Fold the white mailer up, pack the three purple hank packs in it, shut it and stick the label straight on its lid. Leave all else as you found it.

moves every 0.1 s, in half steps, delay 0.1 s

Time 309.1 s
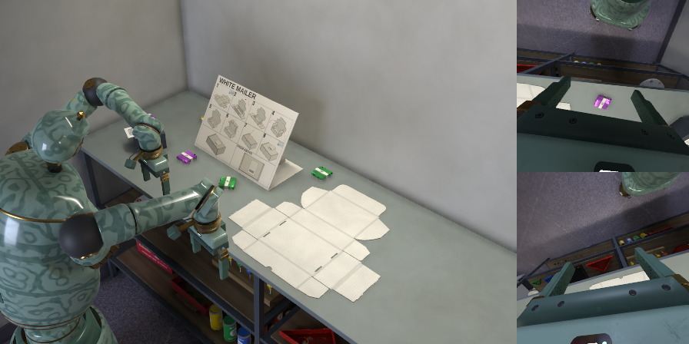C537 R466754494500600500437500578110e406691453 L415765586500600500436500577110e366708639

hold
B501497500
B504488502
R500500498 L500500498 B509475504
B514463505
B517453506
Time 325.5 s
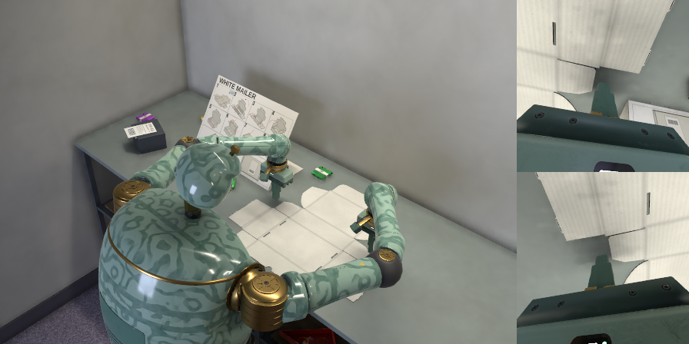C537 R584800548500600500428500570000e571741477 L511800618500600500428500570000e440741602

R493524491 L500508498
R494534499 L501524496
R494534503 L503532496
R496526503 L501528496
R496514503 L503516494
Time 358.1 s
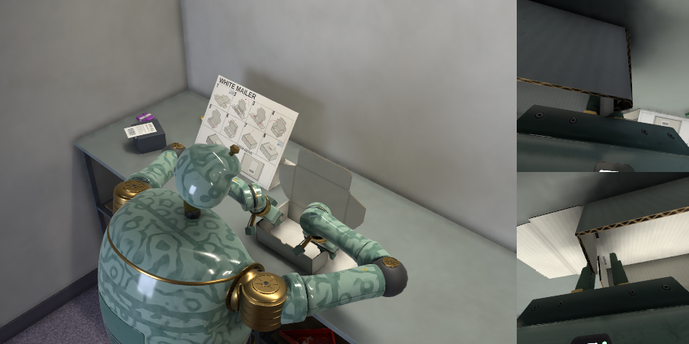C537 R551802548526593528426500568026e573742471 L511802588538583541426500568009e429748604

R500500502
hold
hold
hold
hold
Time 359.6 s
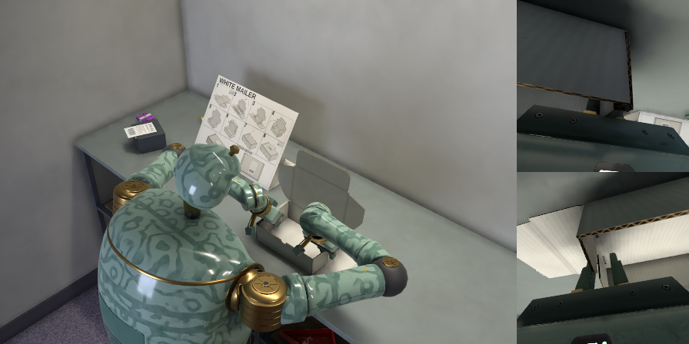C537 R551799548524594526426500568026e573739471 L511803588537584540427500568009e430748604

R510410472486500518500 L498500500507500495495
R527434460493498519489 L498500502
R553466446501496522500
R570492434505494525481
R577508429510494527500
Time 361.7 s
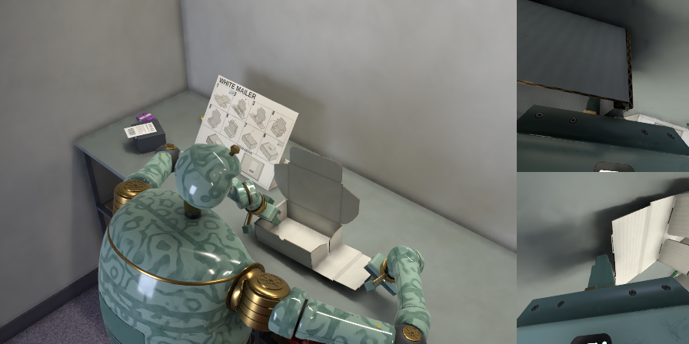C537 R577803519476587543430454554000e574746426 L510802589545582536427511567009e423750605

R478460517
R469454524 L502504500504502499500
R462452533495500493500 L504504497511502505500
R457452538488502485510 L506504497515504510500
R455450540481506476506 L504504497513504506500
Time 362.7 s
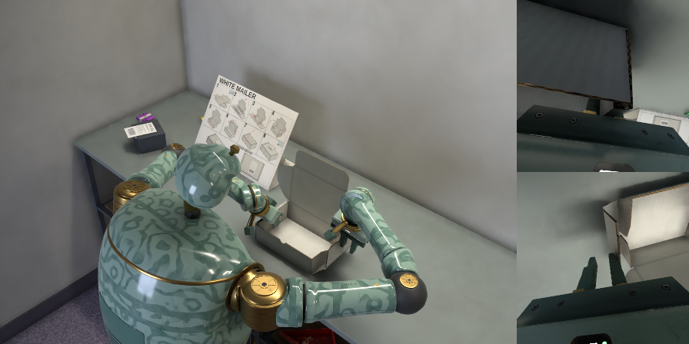C537 R559779536505598518426491567022e576728460 L510802589538583541427500568010e429749604

R444506548492502489500
R455518540497500496525
R470534530502500498500
R481544523506500497519
R492550515509500495500
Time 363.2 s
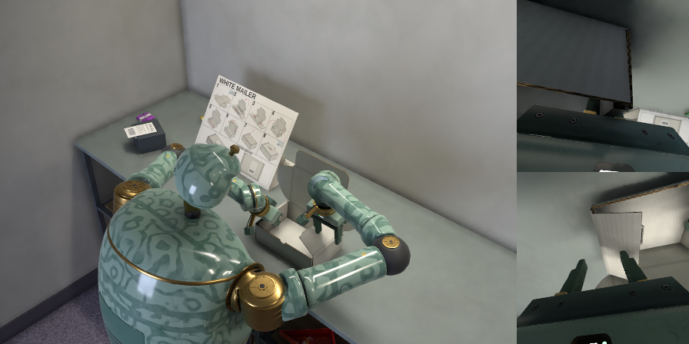C537 R548784547513598513427501568074e572728475 L510802588538583541427500568010e429749604

R500552512511498492504
R505554509511500490500
R507554509513500490495
R509552507511500492500
R510550503509500493460
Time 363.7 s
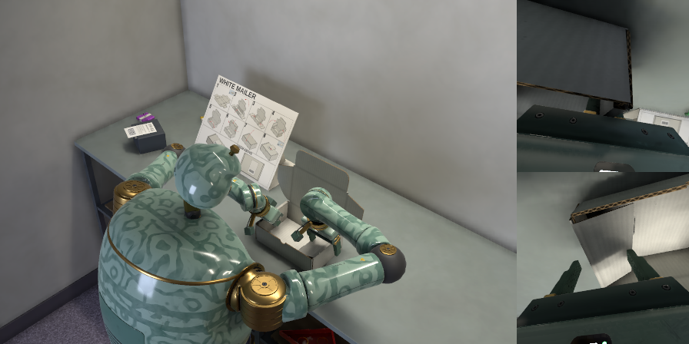C537 R548796550520596521427500568078e572736475 L510802588538583541427500568009e429749604

R513542494505500495460 L500504500
R516528488502500498470
R515514488
R509504493498500500464
R509504493498500498500
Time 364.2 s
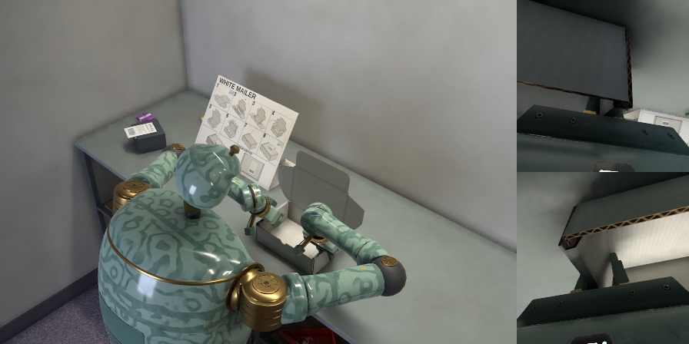C537 R551804549522594526427498568023e573742471 L511802588538583541427500568010e429749604

R505506495497500496493
hold
R500506500500498500504
R500498502
R500496502502500500500
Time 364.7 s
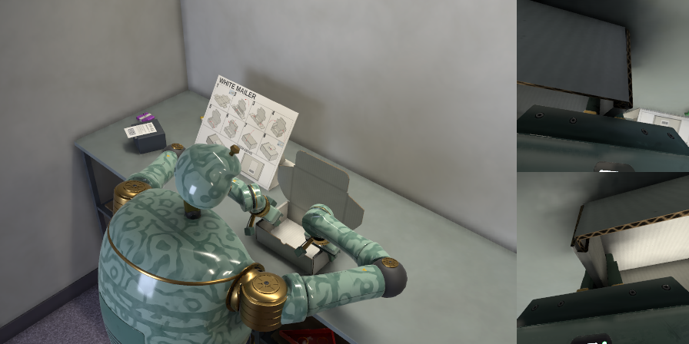C537 R552805548523594525427500568014e573743471 L511802588538582542427500568009e429749604

R500494502509500491500
R502490502520500483500
R503486504527500478500
R503486506527500476495
R503490504516500484500
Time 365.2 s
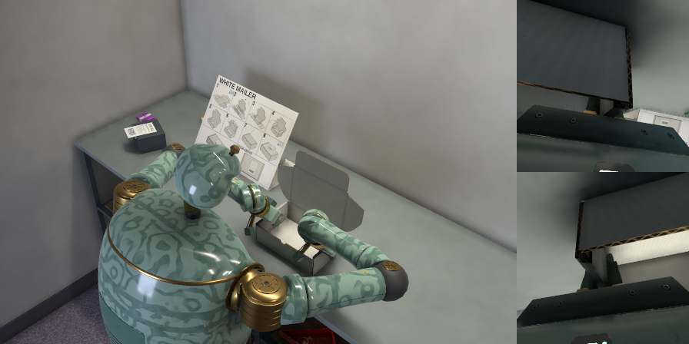C537 R552803549535586538427500568012e573745469 L511802588539582542427500568009e429749604

R500496502
R500508500502500500500
R500518500
R500522500
R500528500
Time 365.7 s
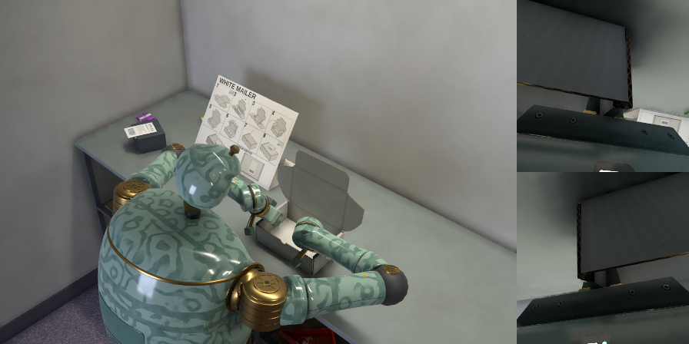C537 R553803549539582543427500568010e573746468 L511802588538582542426500568009e429749604

R500530500
R500532500
R500532500
hold
hold
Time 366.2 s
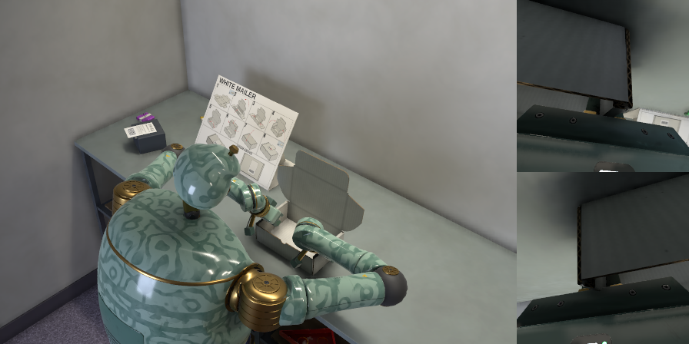C537 R552804549538583542427500568010e573746468 L510802588538582542426500568009e429749604

hold
hold
R502518502e498506500
R502510502503500496495
R502508502503500496495
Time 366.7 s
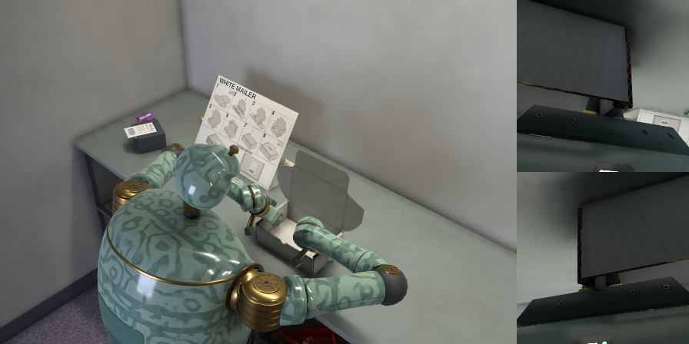C537 R552804549537583541427500568010e573745469 L510802588538582542426500568009e429749604

R502510502503500496495
hold
hold
R502514502
R502520502
R502524502
R502528502503500496508
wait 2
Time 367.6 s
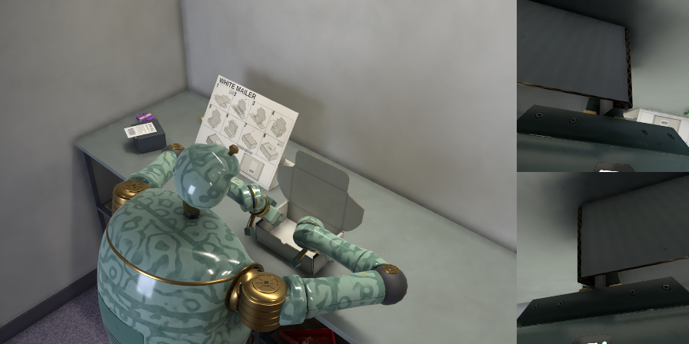C537 R552804549537583541427500568010e573745469 L510802588538582542426500568010e429749604

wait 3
R504516499
R506508499503500496490
R506506499
R506506499
hold
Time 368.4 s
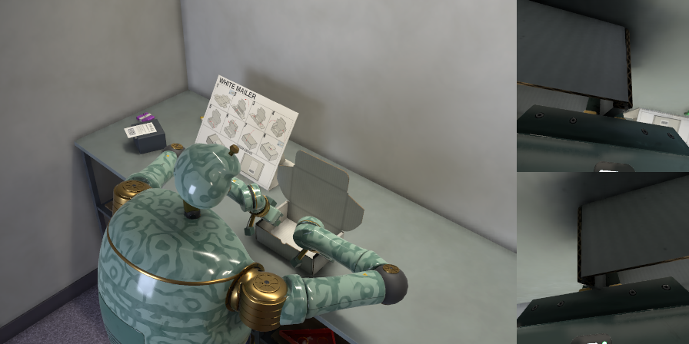C537 R552804549538583540427500568009e573745469 L510802588538582542426500568009e429749604

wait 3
R504512499
R504516499
R504522499
R504526499
R504528499
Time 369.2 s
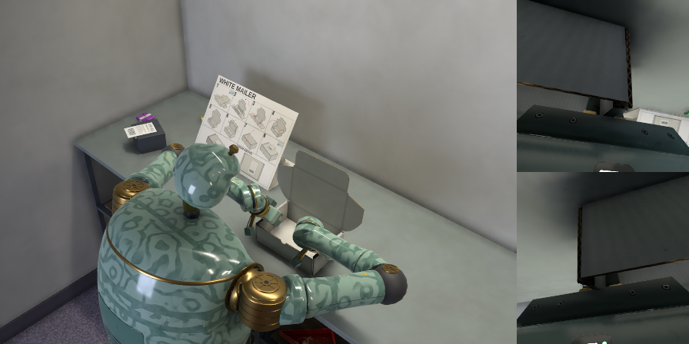C537 R552805549538583540427500568009e573746469 L510802588538582542426500568009e429749604

R504530499
hold
hold
hold
hold
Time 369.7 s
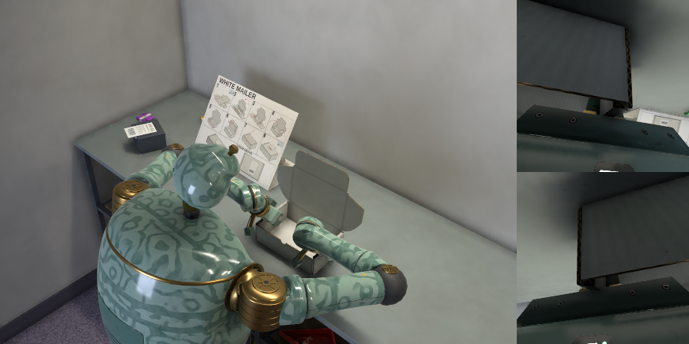C537 R552805549538583540427500568009e573746469 L510802588538582542426500568010e429749604

hold
R502502502500500500500 L502502502500500500500
hold
hold
hold
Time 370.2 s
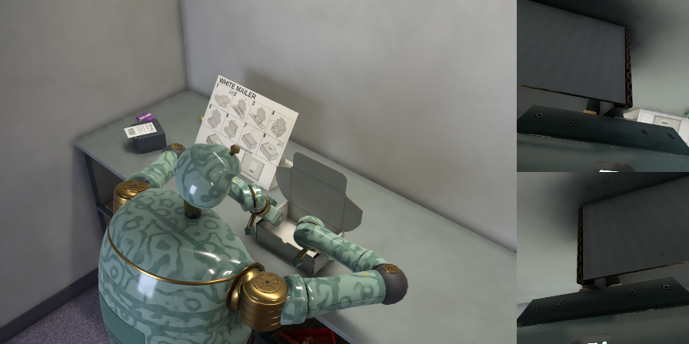C537 R553805549537584540427500568009e573746469 L511802588538583542426500568010e429749604

R500500500500500500500 L500500500500500500500
hold
hold
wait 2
R498500498500500500517 L498500498500500500516
hold
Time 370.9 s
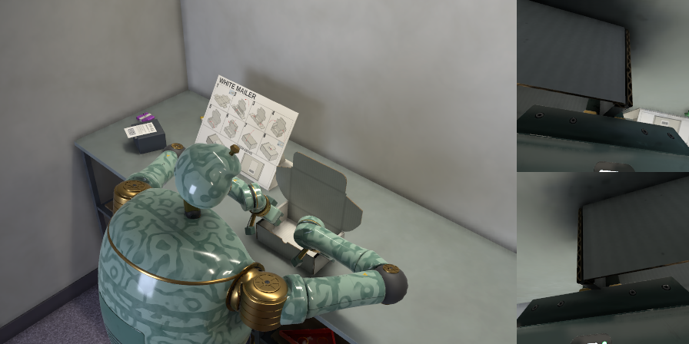C537 R553805549537584539427500568009e573745469 L511802589538583541426500568009e429749604

hold
L500500500
R497486496502500498500 L495474495498500502500
R494460489498498502500 L488430485491500509500
R489432481493498507500 L476402487487500512500
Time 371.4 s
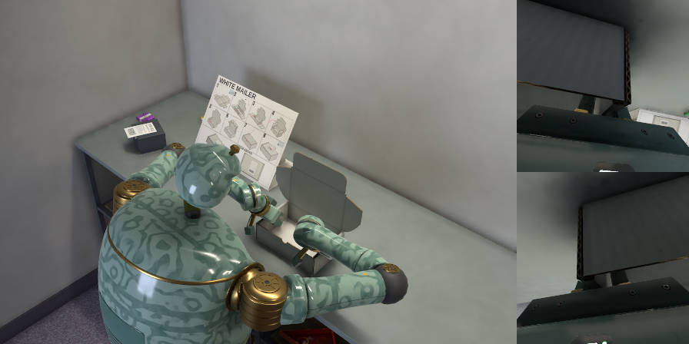C537 R552802548537584540427500568026e574743468 L510798588537584540426500568025e429744605

R485414476487500510500 L466402499487502512503
R483414466485500510500 L449430527489502510508
R485428448485500512500 L431462558
R488450423484500514500 L418488582498500502506
R489470401482502515500 L412502595502500500500
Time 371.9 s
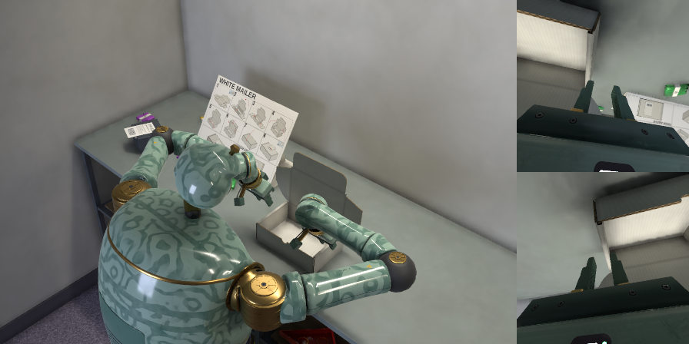C537 R548782539528591531426500568026e576728462 L497780595531589533427500568040e412735608

R489482386482502515500 L410508599502500500507
R490488382482500515500 L409508601502500500500
R491492406485500512500 L408508599502500498506
R496496452 L410510599504500497500
R498500486 L411510601504500497506
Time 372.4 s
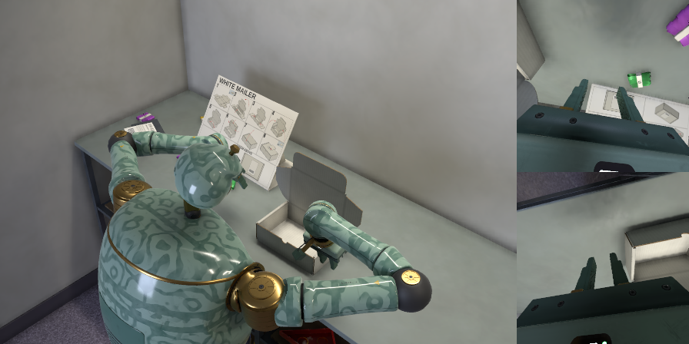C537 R546778515517596520426499568026e577724444 L476782618532588534427501569052e387737603

R500502498496500501500 L411510601
L408508599504502499507
L408506599
L408508599504502497506
L410508599
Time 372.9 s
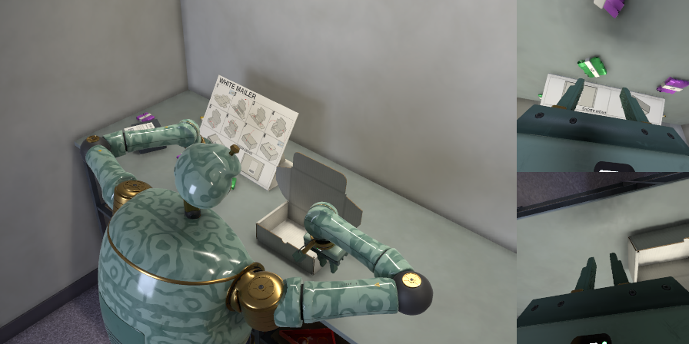C537 R545778513516597518426500568026e577724443 L451785648534587535428500569072e367735594

L410508599504500497506
L410508599
L410508599504500499506
L413508601504502499500
L432506578
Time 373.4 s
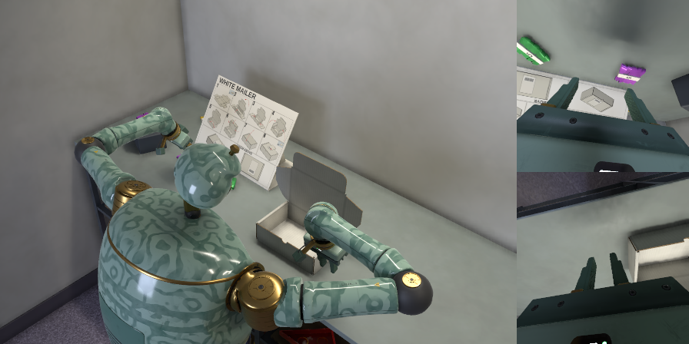C537 R545778513516597518426500568026e577724444 L430787672536585537428500570083e367735593

L467504537502500500500
hold
hold
hold
hold
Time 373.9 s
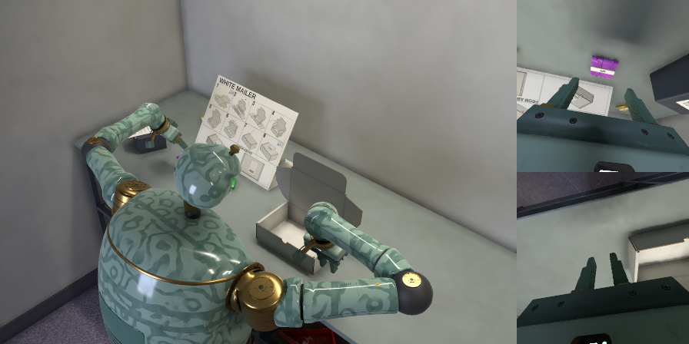C537 R545778513516597518426500568026e577724444 L421787682537585538429500570083e370737595

hold
hold
hold
L511526509500496500500e516502512
L521554517500494500500
L523562519
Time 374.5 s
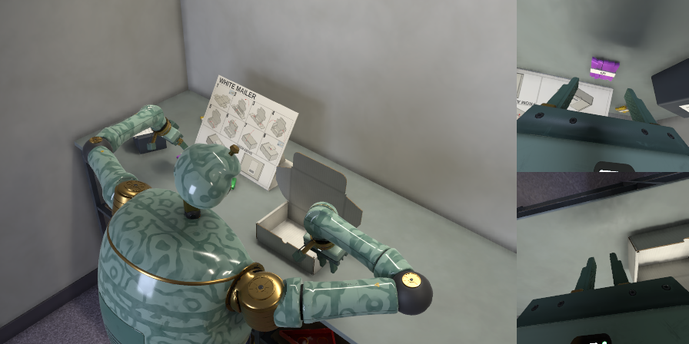C537 R545778513516597518426500568026e577724444 L423793684536585539427500568083e374738597

L516556516500498500500
L512544511
L509532507
R500500498 L504516503
hold
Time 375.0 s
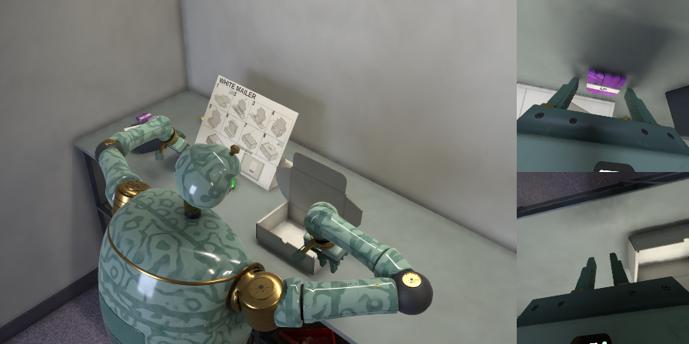C537 R545778513516597518426500568026e577724444 L426804687536585539427500568083e379742600

hold
L500498500500500500460
L500500500500500500460
L500500500500500500465
hold
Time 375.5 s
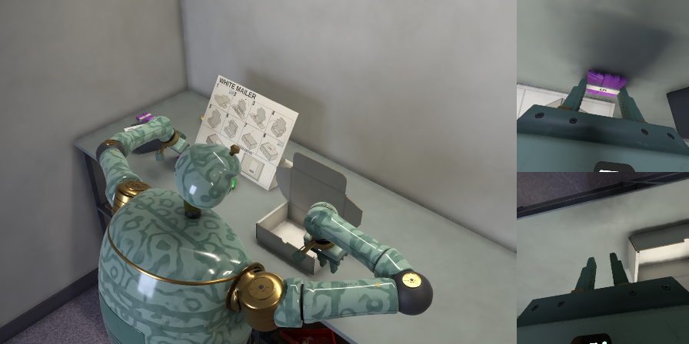C537 R545778513516597518426500568026e577724443 L426804687536585539426500568054e380742600

hold
hold
hold
hold
L503460496500500500496
L508424487
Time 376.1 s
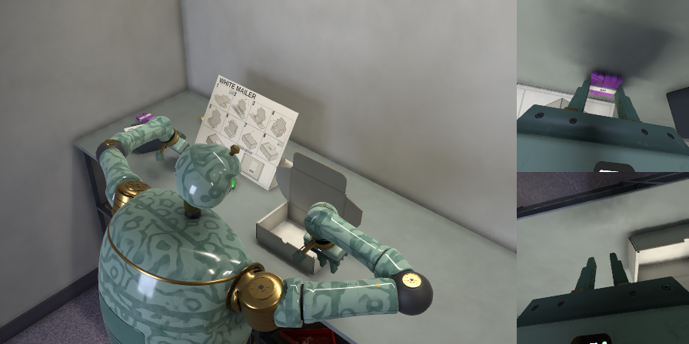C537 R545778513516597518426500568026e577724443 L426803687536585539427500568045e379742600

L525418464498500502500
L546440439
L565462416496500503500
L577474399494500503500
L582478390493500505500
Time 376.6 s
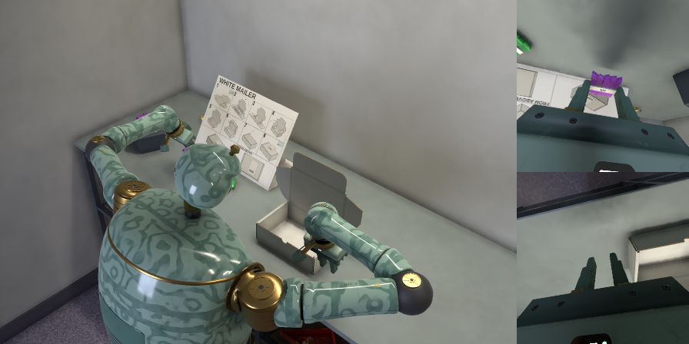C537 R545778513516597518427500568026e577724443 L435788675534586538426499567044e372737597

L582480388
L584480390494502503500
L584480390492502503500e524492515
L586480389493500505500e539490523
L586480388495500505500
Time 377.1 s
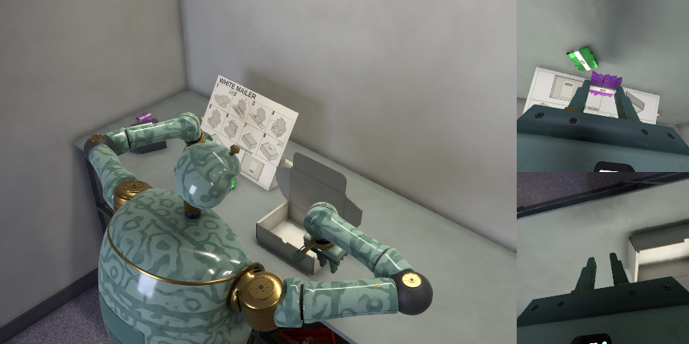C537 R545778513517597518427500568026e577724444 L456783647531589534426500568044e373735597

L586480388495502505500
L586482389493502505500
L590488393493500505500
L593492397494500503500
L596496400494500503500
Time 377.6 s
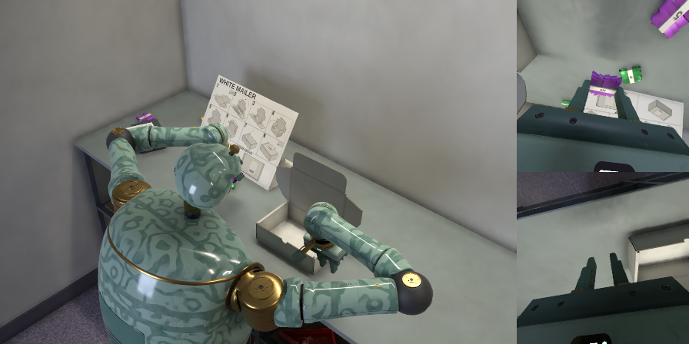C537 R545778513517597518427500568026e577724444 L480778615526592529426500567044e397733606

L598498402495500505500e625478513
L598500404495500505500
L598500402494502503500
L598500402494502503500
L598498402494500503500
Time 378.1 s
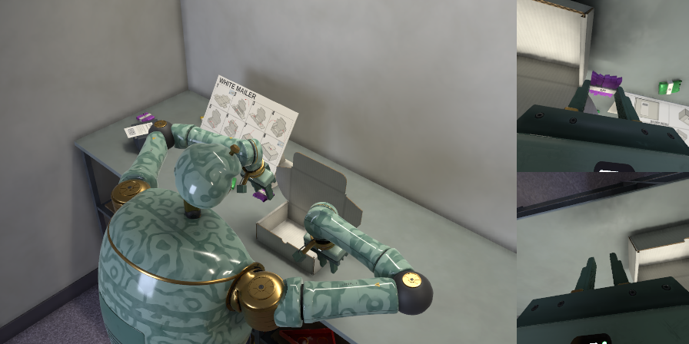C537 R545778513517597517427500568026e577724444 L506778590523594525427500568044e431728605

L598498402494500503500
L598498404496500503500
L598498404496500503500
L591500409494502501500
L559498442496502501500
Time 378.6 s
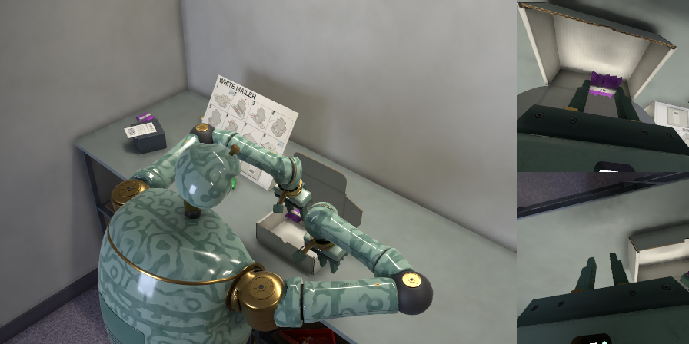C537 R545778513517597517427500568026e577724444 L529778567519596522426499567044e457724593

L521498479
hold
hold
hold
hold
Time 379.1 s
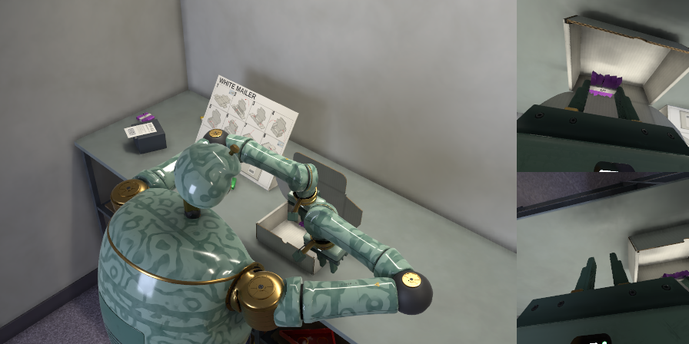C537 R545778513517597518426500568026e577724444 L536778559518596520427500568044e465724586

L500530502e501530504
L500562502
L503582504
L503580504500500498500
L500572502
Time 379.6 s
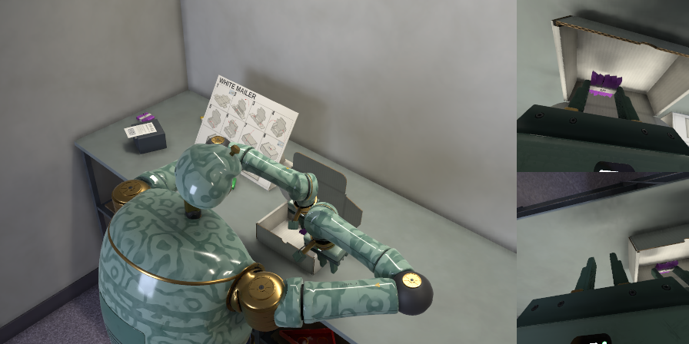C537 R546778513516597518426500568026e577724444 L537791560518596520427500568044e466735587

L501558504
L502544502
L502534502500500500528
L500518500
hold
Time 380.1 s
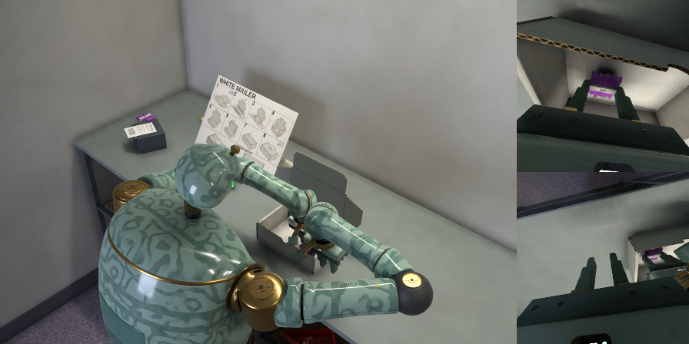C537 R545778513517597518426500568026e577724443 L537804561519596520426500568068e466742586

hold
hold
hold
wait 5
L496458497
L493418495
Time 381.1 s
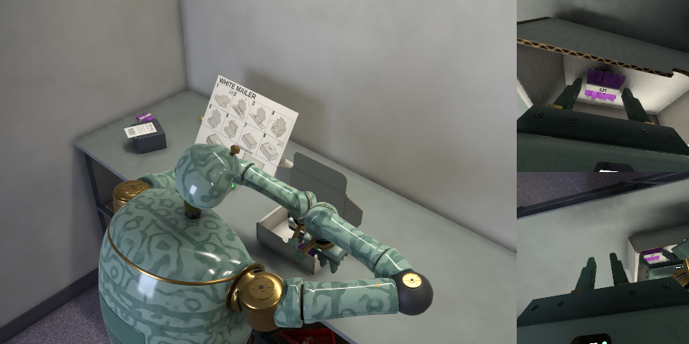C537 R546778513516597518426500568026e577724444 L537801561519596520427500568072e465740587

L489398495
L480404503
L460422520500504500500
L436446537500506500503
L414472554500508500500
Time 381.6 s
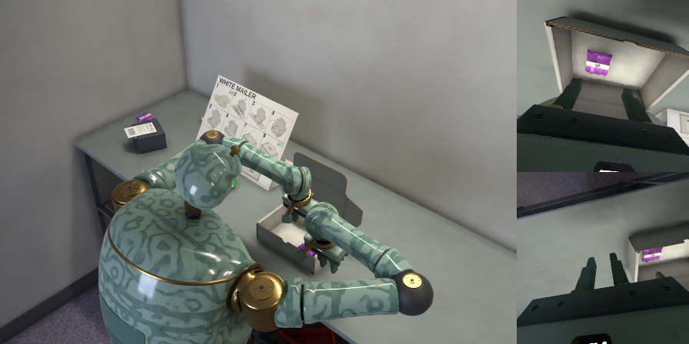C537 R546778513516597518426500568026e577724443 L529780564520596520428501570073e458726593

L402490566500510502500e397506558
L397498571500510502500e384516554
L395498573500510502500e377516545
L395498571498510502500
L393500571498510502503
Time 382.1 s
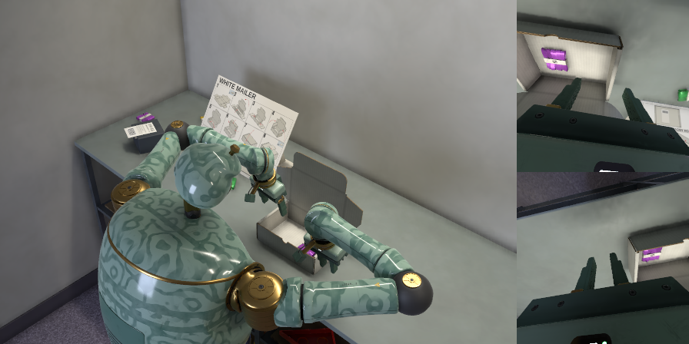C537 R545778513516597518426500568026e577724443 L506778580522596518434500575075e434728604

L392504567500510502500
L389508563500510502500
L389514557500510502500
L386518554500510502503
L386520552500510502500
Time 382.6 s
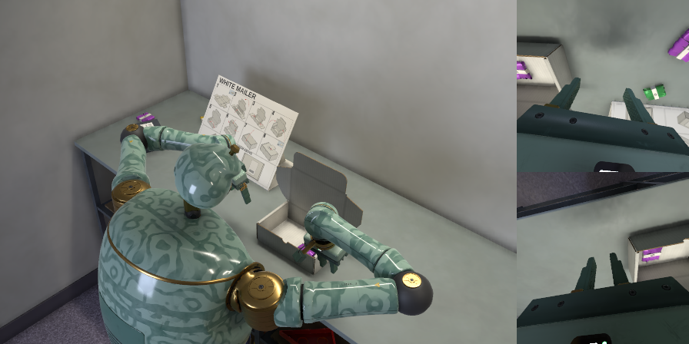C537 R545778513516597518426500568026e577724443 L478780597523596516442500581081e399732607

L386520552500510500500
L386520552500510500500
L386520550500510502500
L386520550500510502500
L393520547500508502503
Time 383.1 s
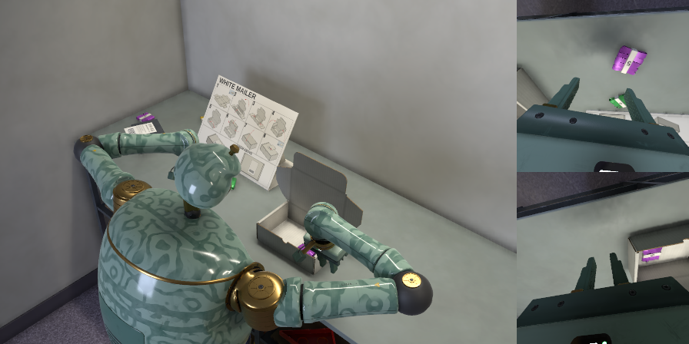C537 R545778513516597518426500568026e577724443 L448785611524596514450500586081e366733593

L432512531
L475504511500502500500
hold
hold
hold
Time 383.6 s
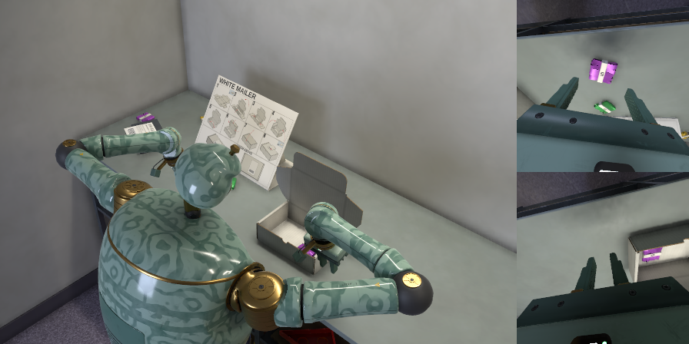C537 R545778513516597518427500568026e577724443 L437788617525596513452500588084e356731584

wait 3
L502500498
hold
hold
L500498500
hold
L500504500
L506530501
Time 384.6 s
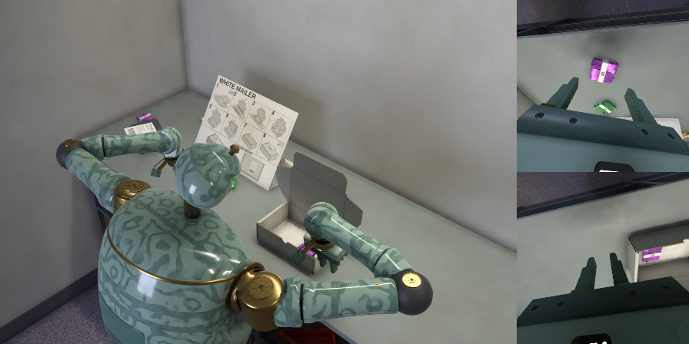C537 R545778513516597518426500568026e577724443 L437788617525596513452500588084e356731584

L510556503
L510564503
L508558503
L506546503
L506532503
